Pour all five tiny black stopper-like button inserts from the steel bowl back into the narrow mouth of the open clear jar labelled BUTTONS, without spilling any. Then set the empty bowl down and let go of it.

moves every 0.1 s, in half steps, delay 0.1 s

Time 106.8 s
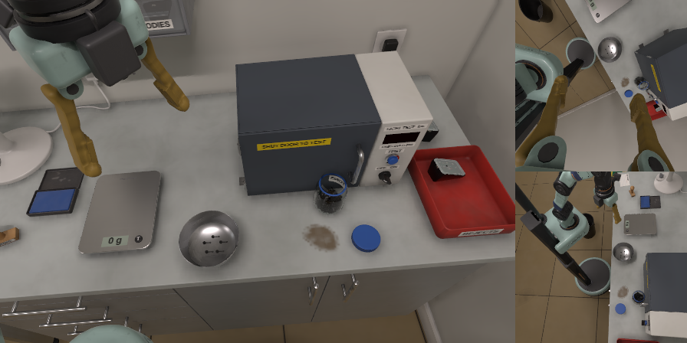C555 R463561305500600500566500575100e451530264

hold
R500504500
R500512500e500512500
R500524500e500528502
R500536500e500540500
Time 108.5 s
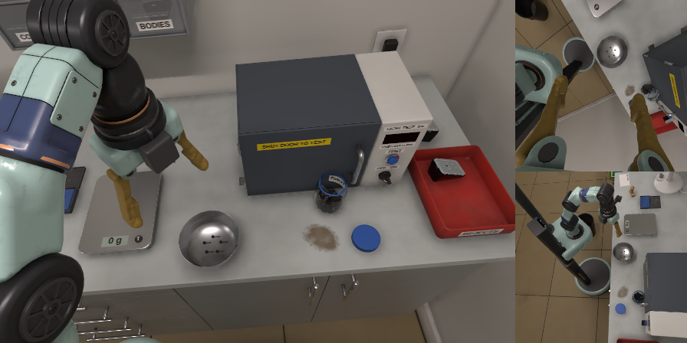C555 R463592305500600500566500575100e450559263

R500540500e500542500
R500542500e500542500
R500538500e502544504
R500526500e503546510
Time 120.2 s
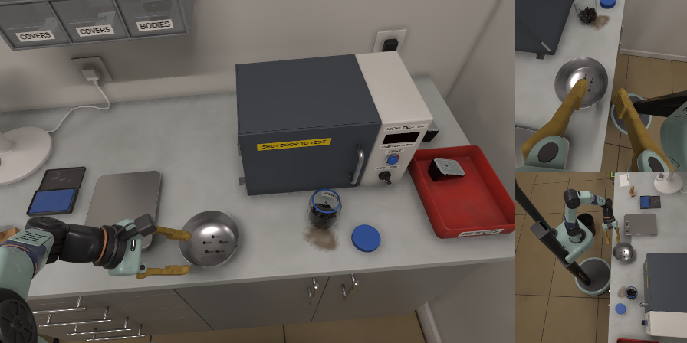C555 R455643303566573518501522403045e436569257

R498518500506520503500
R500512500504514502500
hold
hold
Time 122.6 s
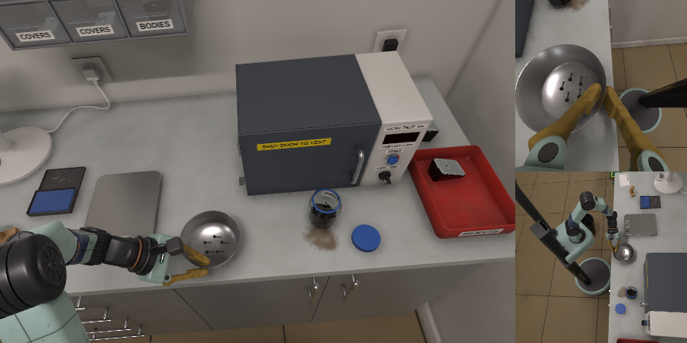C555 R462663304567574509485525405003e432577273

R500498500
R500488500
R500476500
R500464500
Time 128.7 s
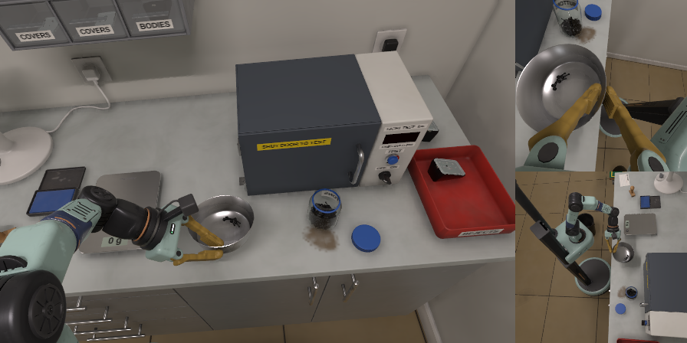C555 R476638305568573499501498400003e441570261

R572452506469482488500
R577454511469480486500
R581456513471480487500
R585460514472480485500
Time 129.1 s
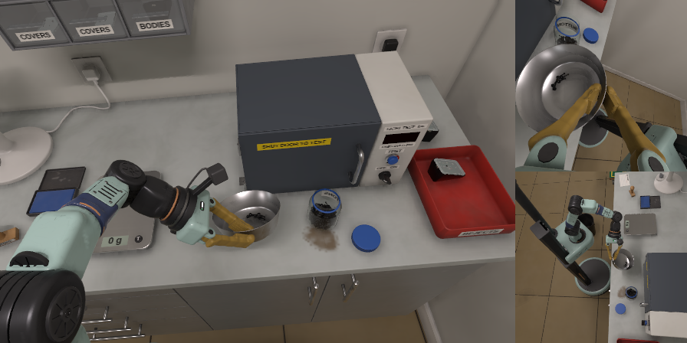C555 R492628307574567493514475404003e445570263

R587462516472480485500
R587464518472480483500
R587468518472480483500
R586472520472480481500
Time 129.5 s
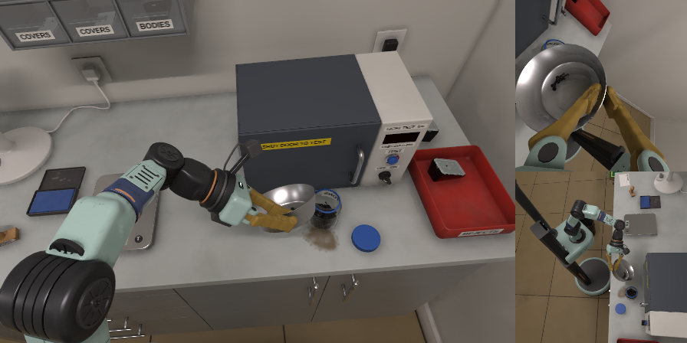C555 R508622310581558491522456413003e449572267

R586474522472480481500
R584478522474480479500
R580482521476480479500
R568486520478482481500
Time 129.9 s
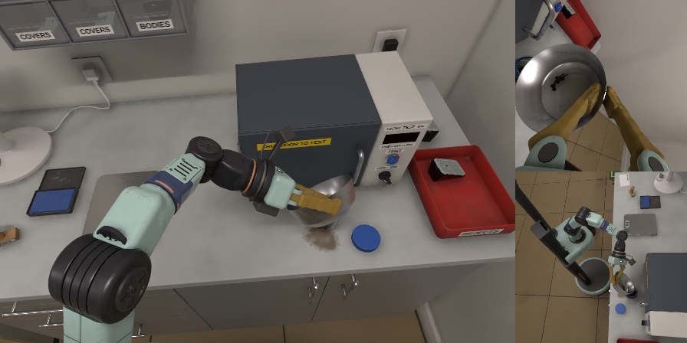C555 R529616314590543492525435429003e457578273

R554490518482484484500
R539494514487488486500
R525498511491492491500
hold
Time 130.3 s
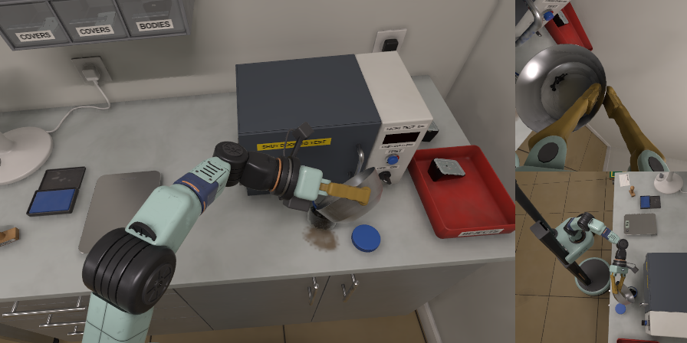C555 R538615317594534495524425438003e461581276

R502500502
hold
hold
R495500506495498493500
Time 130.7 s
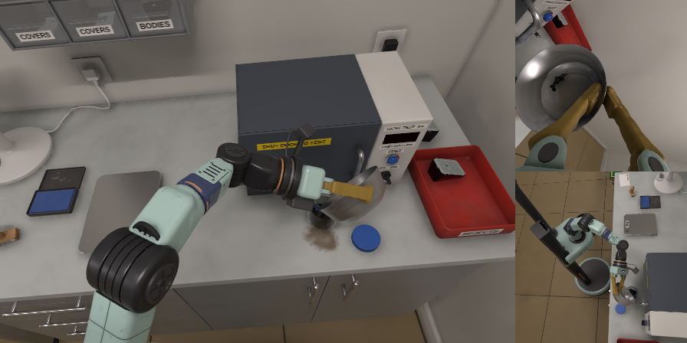C555 R538615317594534496524425439003e461581276

R490500513487498488500
R486500519480498484500
R484500520478498479500
R484500520480496480500
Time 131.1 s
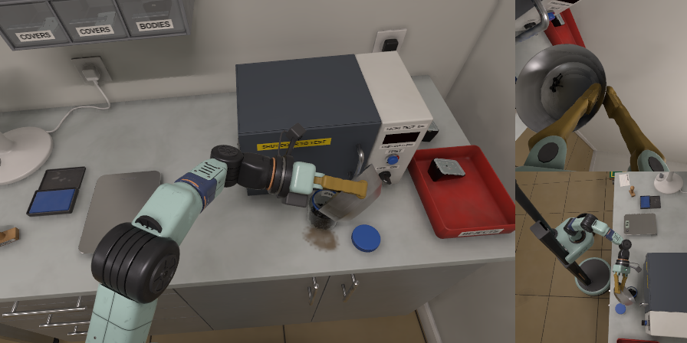C555 R535615321597521494515415449003e460585280

R484498518484496484500
R486498515485498486500
R488498513485498486500
R488498515485498486500
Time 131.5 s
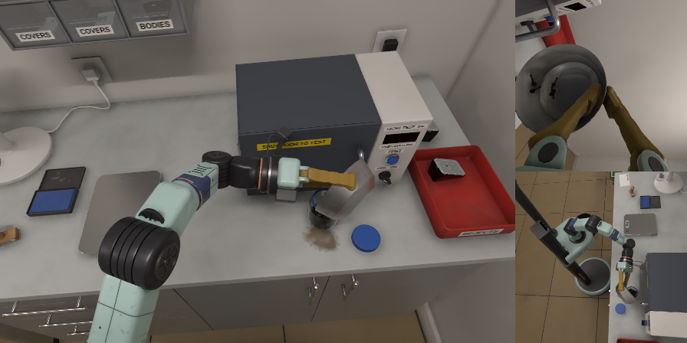C555 R532614324599509494506409460003e458589284

R486496515487498488500
R486496515487498488500
R486496515487498486500
R486498515487498486500
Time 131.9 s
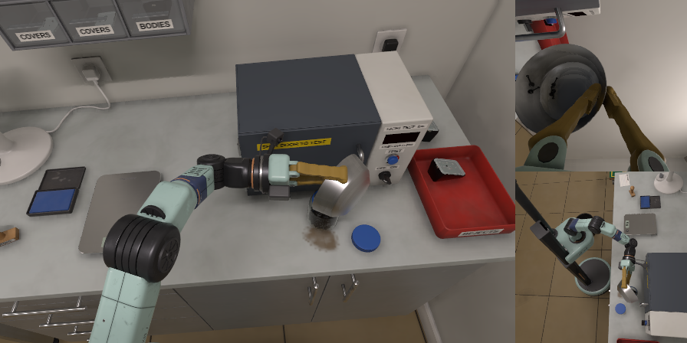C555 R529614327600499495498405469003e457592286

R486498515487498488500
R486498515487498488500
R486498515485498486500
R486500515484498484500
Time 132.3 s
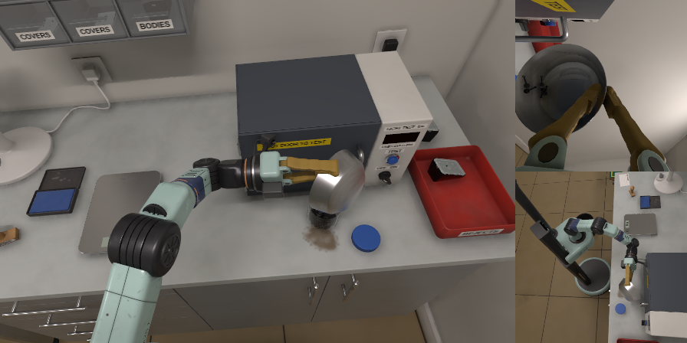C555 R527614330600491496490403477003e457595288

R484502518484498484500
R479502522482496482500
R477504522480496480500
R480504518484498482500
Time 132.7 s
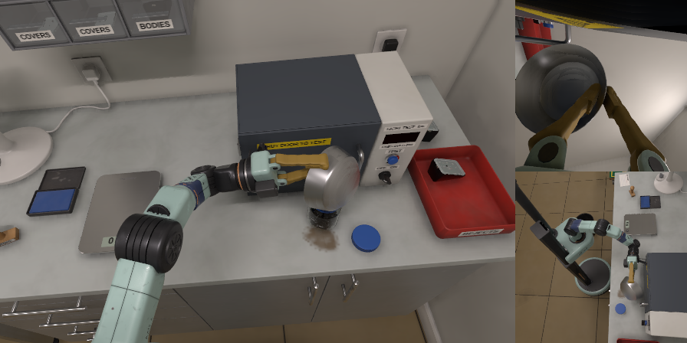C555 R522614334597476501476403491003e455601292

R486502513487498486500
R493502507493498493500
hold
hold
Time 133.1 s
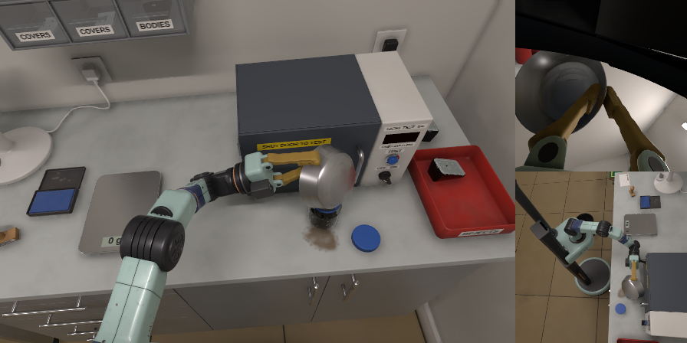C555 R520615336595470503470405497003e455604293

R500498500
hold
hold
R507496493507502507500
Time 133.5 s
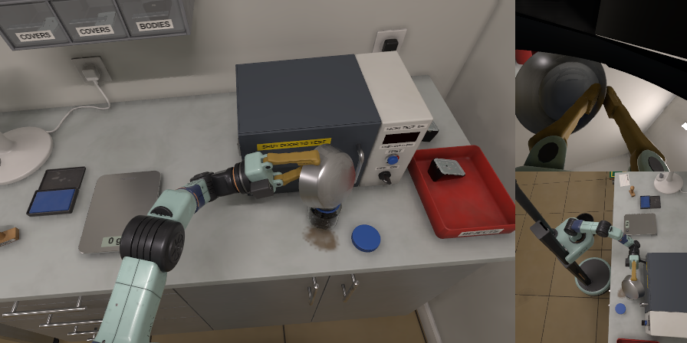C555 R520615336595470503470405496003e455604293

R516492484515502514500
R523486476520502520500
R527484471525504525500
R530486469527506527500
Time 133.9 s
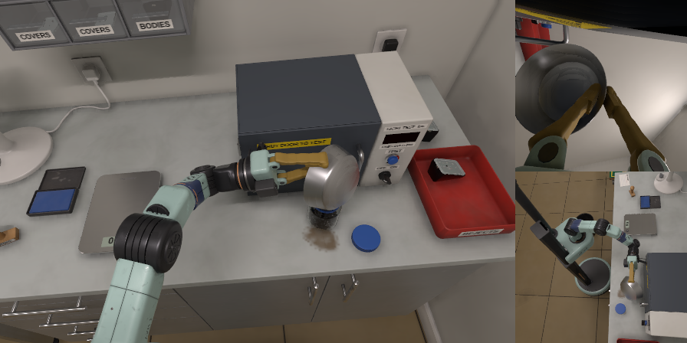C555 R525612332599484498484403483003e456597290

R528490469527504525500
R528496469527504525500
R528502469527504527500
R526504469527504527500
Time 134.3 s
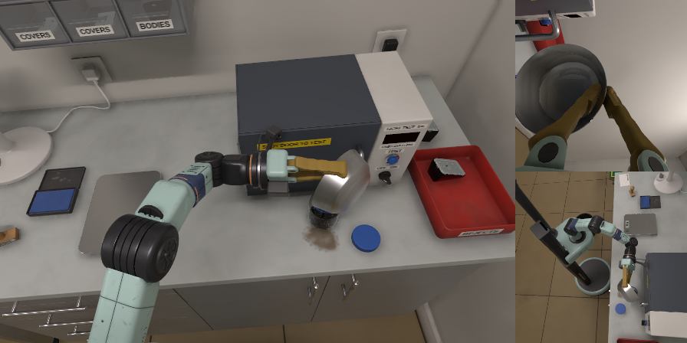C555 R530611326600502494500406467003e457591286

R524502470529504526500
R524500470529506526500
R520500470527506525500
R499502474528508523500
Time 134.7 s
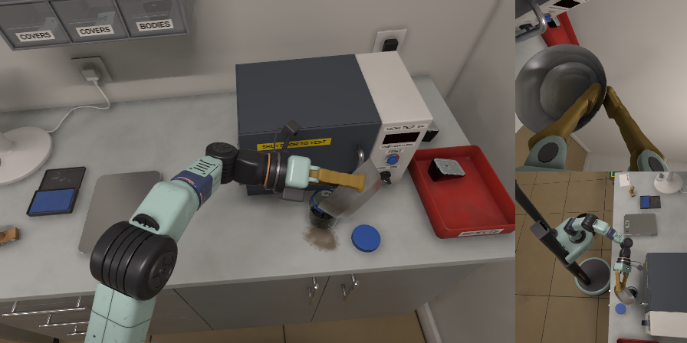C555 R536612320597524494517417447003e459584279

R475506475528510523500
R448512478528514521500
R428516478526518521500
R416522478526520519500
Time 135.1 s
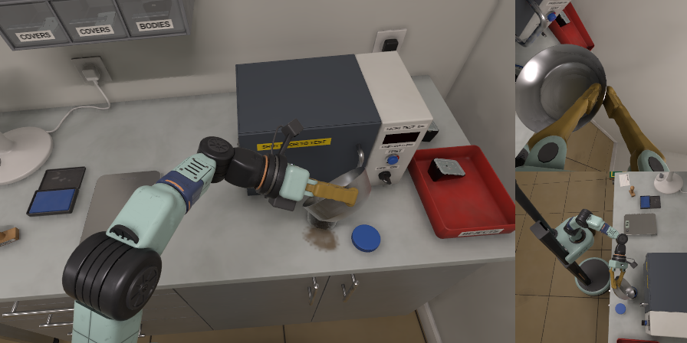C555 R527614314590543493525435428003e456577272

R412526480528522519500
R410532480528522519500
R410536480528520519500
R410540482528520517500
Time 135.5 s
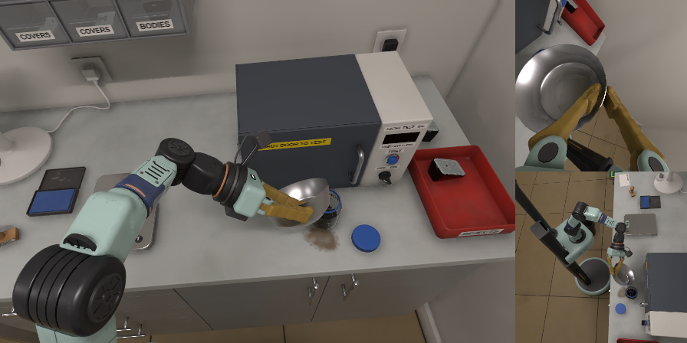C555 R508620310582556491521455413003e449572267

R409544484530520516500
R409548486530520516500
R411552486530520516500
R415556488531520514500
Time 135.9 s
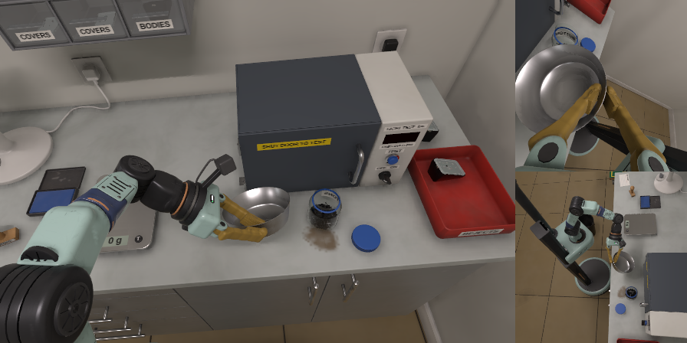C555 R491629307576565494513475404003e445571264

R421560491533520512500
R424564491533520512500
R430568494533520510500
R438572497533518508500
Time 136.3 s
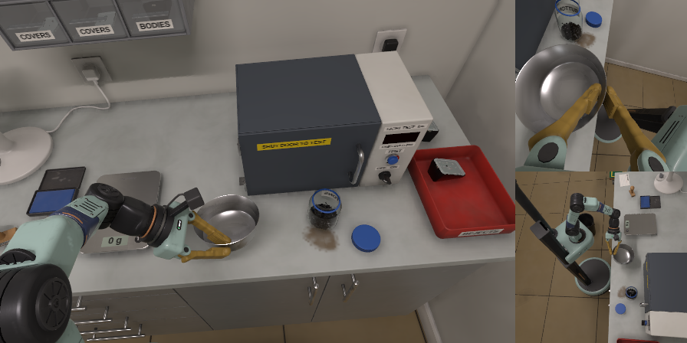C555 R472644304570572501498503400003e439571264

R444572500531518508500
R456566501529516507500
R470558501524512505500
R484546500514506504500
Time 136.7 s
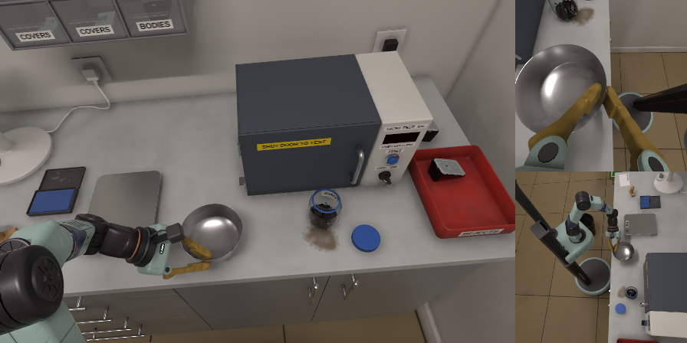C555 R463658304568573508486524404003e434575270

R494532499506502503500
R500520500
R500512500
R500506500
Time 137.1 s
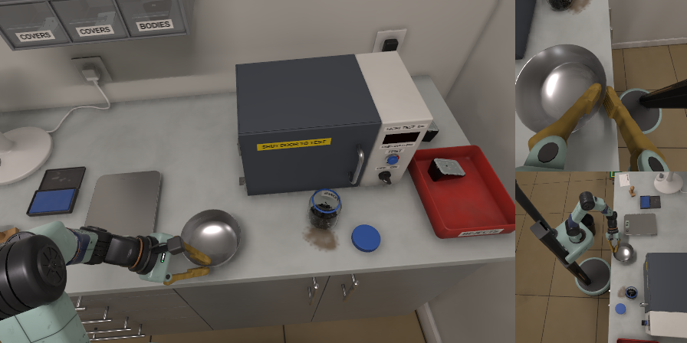C555 R462663304567574509485526405003e432577273

hold
hold
hold
hold
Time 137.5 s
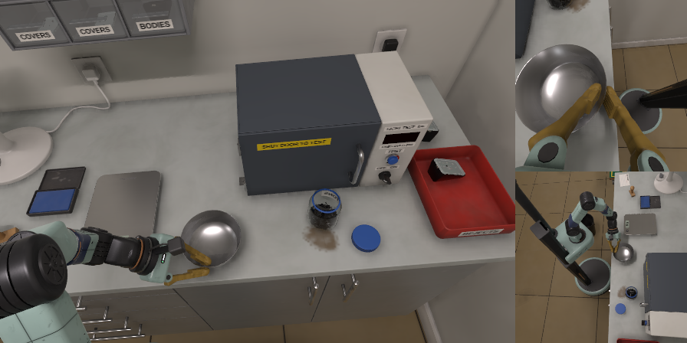C555 R462663304567574509485526405003e432577273

R500500500500500500530
hold
hold
hold
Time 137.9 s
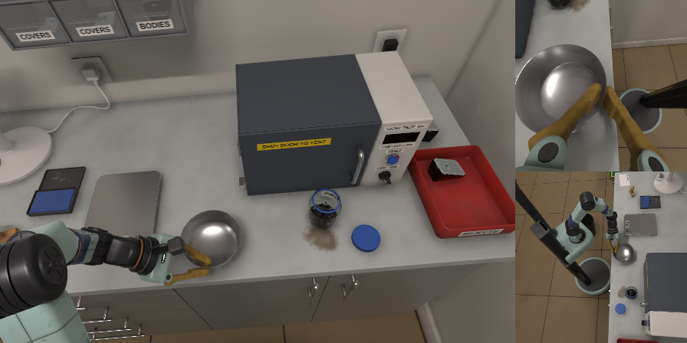C555 R462663304567574509485526405003e432577273

hold
hold
R498494500500500500504
R488480499
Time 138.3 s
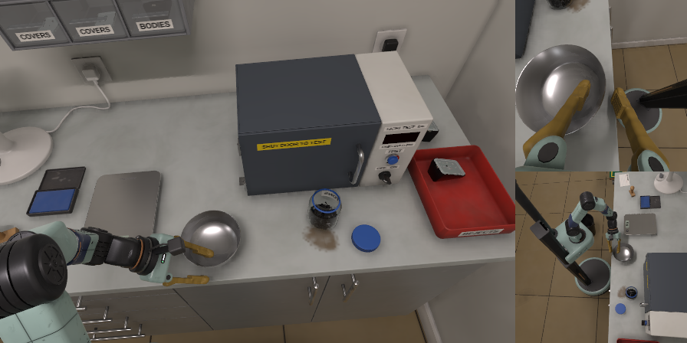C555 R462663304567574509485526405040e432577272

R478462497
R472440497
R472422497500500500540
R476412497500502500540
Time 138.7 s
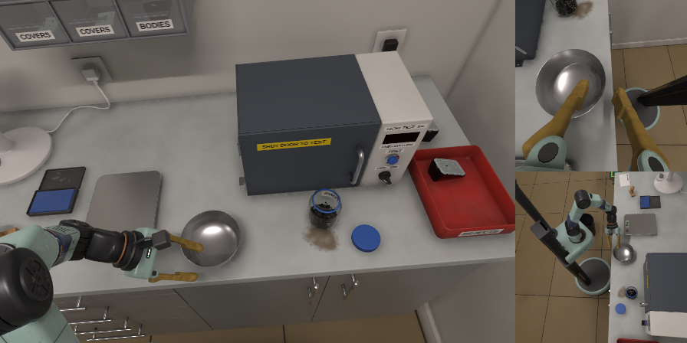C555 R457653304567574510485526405045e432574267

R482416498500502500540
R490432499498500500520
R496454500498500498500
R500478500
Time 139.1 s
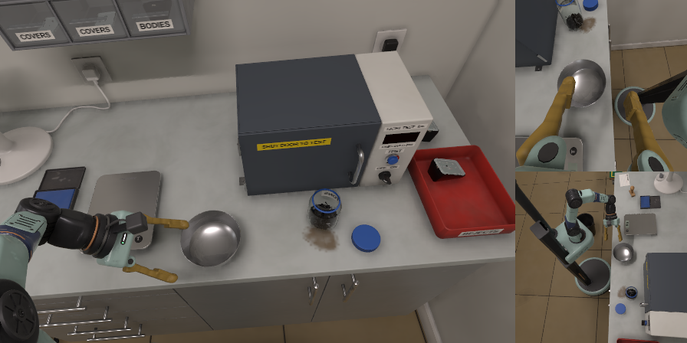C555 R454637303566575510485526405080e435569258

hold
hold
hold
hold
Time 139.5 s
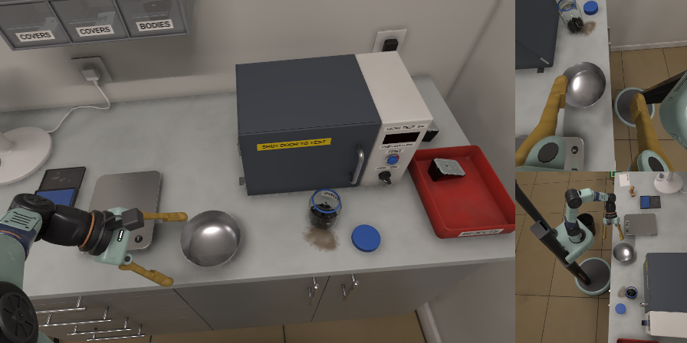C555 R454635303567574509485526405100e436569257

hold
hold
hold
hold
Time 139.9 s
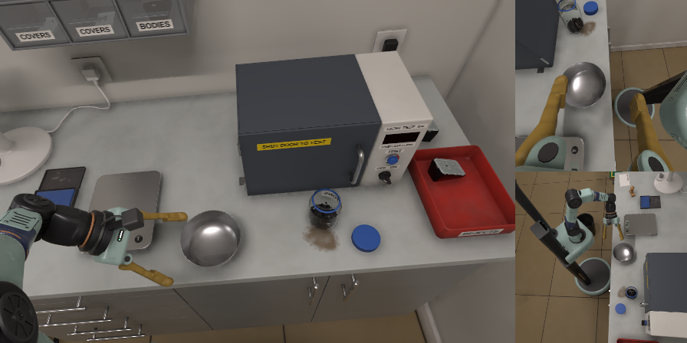C555 R454635303567574509485526405100e436569257

hold
hold
hold
hold
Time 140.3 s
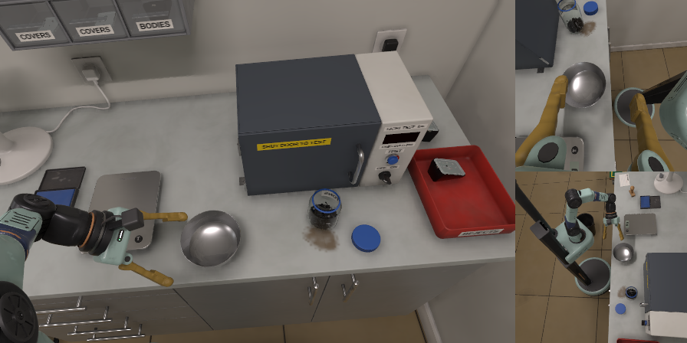C555 R454635303567574509485526405100e436569257

hold
hold
hold
hold
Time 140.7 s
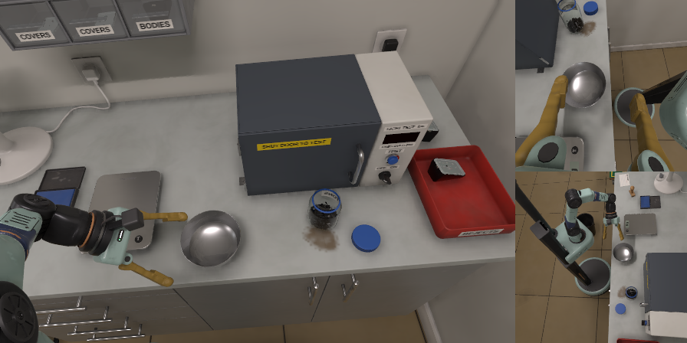C555 R454635303567574509485526405100e436569257

hold
hold
hold
hold
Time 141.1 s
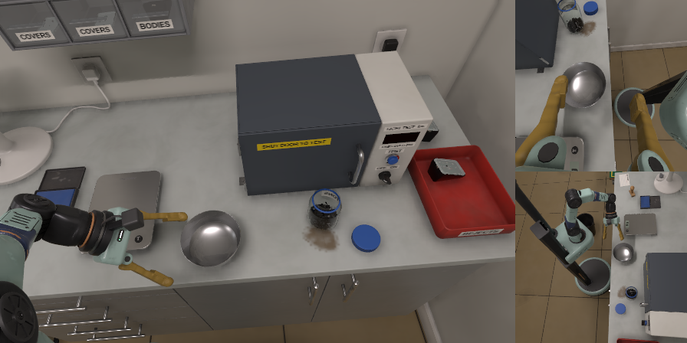C555 R454635303567574509485526405100e436569257

done
